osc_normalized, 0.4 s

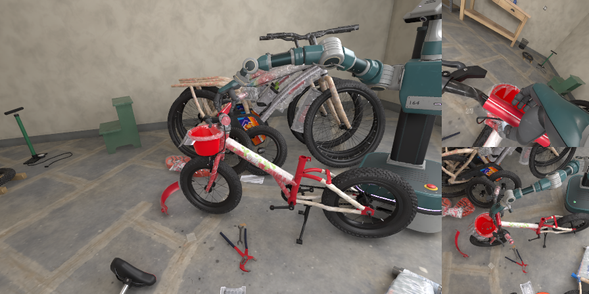R 588 -690 649, 16 -4 -99, 46 -88 11, 42, tips 15 18 124, 21 75 125, 4 75 125, -13 76 122, -27 78 109. Camera 1400 -2 918, -68 -62 -40, -64 76 -9

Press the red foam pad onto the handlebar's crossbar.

[0.022, 0.043, 0.034, -0.293, -0.017, -0.101, 0.12, 0.000, 0.000, 0.000, 0.000, 0.000, 0.000, 0.000, 0.000, 0.000, 0.000, 0.000, 0.000, 0.000, 0.000, 0.000]
